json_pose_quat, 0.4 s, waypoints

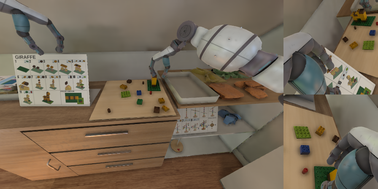R 832 26 996, 0 -1 -100, 30 96 -1, 40, tips 21 27 153, 30 88 154, 6 88 154. L 619 500 1165, -2 -1 -100, -91 42 1, 46, tips 22 -25 153, 29 -91 154, 5 -91 154. Base. Camera 262 18 1250, 79 16 -59, 20 -98 0
{"right": {"position": [0.832, 0.026, 0.996], "rotation": [0.001, -0.150, -0.989, 0.006], "gripper": 0.040, "thumb": [0.021, 0.027, 0.153], "index": [0.030, 0.088, 0.154], "middle": [0.006, 0.088, 0.154]}, "left": {"position": [0.619, 0.500, 1.165], "rotation": [0.009, 0.537, -0.843, -0.002], "gripper": 0.046, "thumb": [0.022, -0.025, 0.153], "index": [0.029, -0.091, 0.154], "middle": [0.005, -0.091, 0.154]}, "base": [0.000, 0.000, 0.000]}

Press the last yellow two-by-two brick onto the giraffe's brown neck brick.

{"right": {"position": [0.766, -0.003, 0.976], "rotation": [0.003, -0.366, -0.931, -0.004], "gripper": 0.041, "thumb": [0.021, 0.026, 0.153]}, "left": {"position": [0.618, 0.500, 1.165], "rotation": [0.008, 0.537, -0.843, -0.003]}}
